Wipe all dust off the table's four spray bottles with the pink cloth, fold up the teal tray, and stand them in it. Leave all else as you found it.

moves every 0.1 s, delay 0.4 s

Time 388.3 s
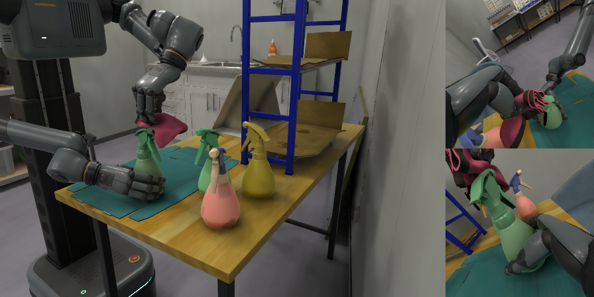C519 R449590445571538559565496424078t518498624i527590625m506595625r483592621e317540452 L452545435486598510556500583006t512474623i524453624m506450626r488455619e455512532

L482498513
L483499513
L496502503
L510507491
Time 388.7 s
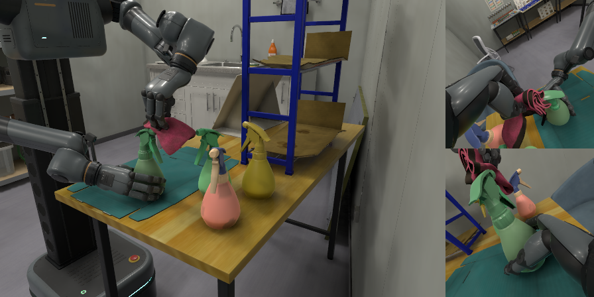C519 R449590445571538559565497424078t519498624i527589625m506595625r483592621e317540452 L456546432485598510556500583006t512474623i523453624m506450626r488455619e454511531

Rt497535500 L518508485
L517506486
L504503496
L490499507
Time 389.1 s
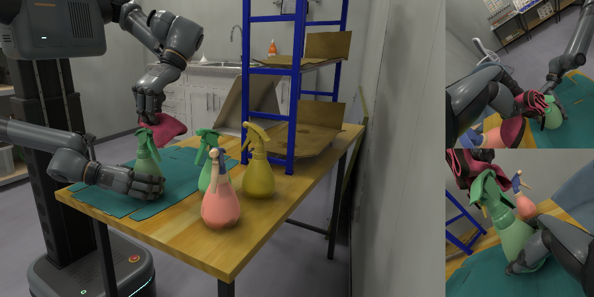C519 R449590445571538559565496424078t517498624i527589625m506595625r483592621e317540451 L451545435486599509556500583006t512474623i524453624m506450626r488455619e454514534

L483498514
L483499513
L496502502
L510507491
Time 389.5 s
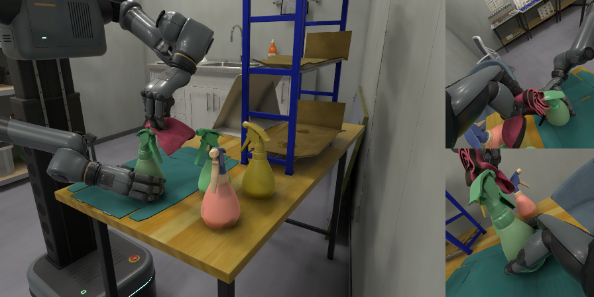C519 R449590445571538559565497424078t519498624i527589625m506595625r483591621e317540452 L456547431485598510556500583006t512474623i524453624m506450626r488455619e454510529

L518508485
L518506487
L505503497
L490499507
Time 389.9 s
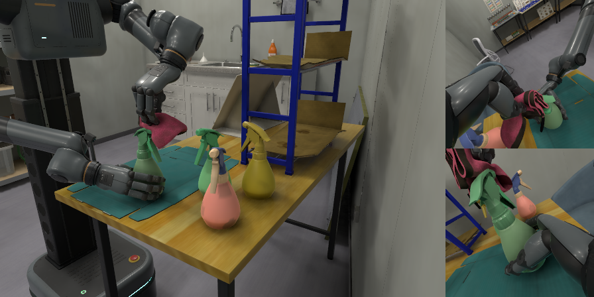C519 R449590445571538559565496424077t518498624i527589625m506595625r483592621e317540451 L451545435486599509556500583006t512474623i524453624m506450626r488455619e454514534

L483497513
L482499514
L488501509
hold
